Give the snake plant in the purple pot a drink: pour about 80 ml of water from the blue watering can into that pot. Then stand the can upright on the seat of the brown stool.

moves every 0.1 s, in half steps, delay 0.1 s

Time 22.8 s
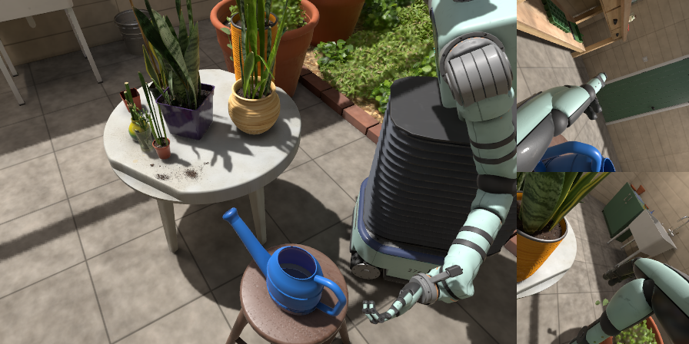C546 R541601598500600500403500525080t513490603i518589604m503590605e632582607 L555676342412466532544466583000t554420567i519432588m504429593e645664403

hold
hold
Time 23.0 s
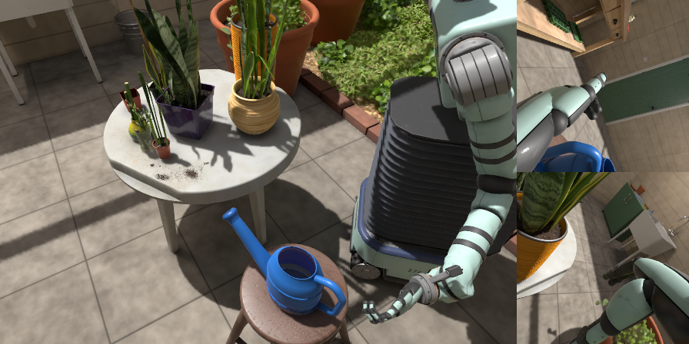C546 R541601598500600500403500525080t513490603i518589604m503590605e632582607 L555676342412466532544466583000t554420567i519432588m504429593e645664403

hold
hold
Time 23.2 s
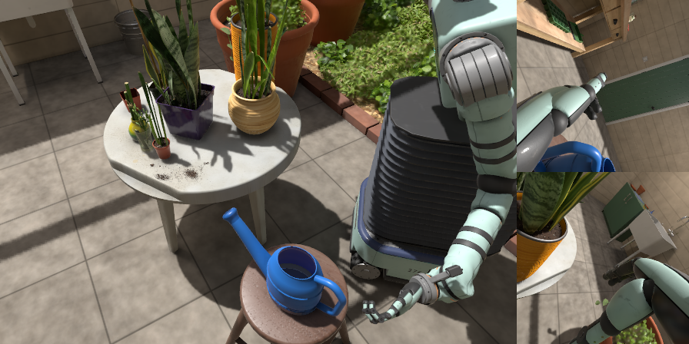C546 R541601598500600500403500525080t513490603i518589604m503590605e632582607 L555676342412466532544466583000t554420567i519432588m504429593e645664403

hold
hold
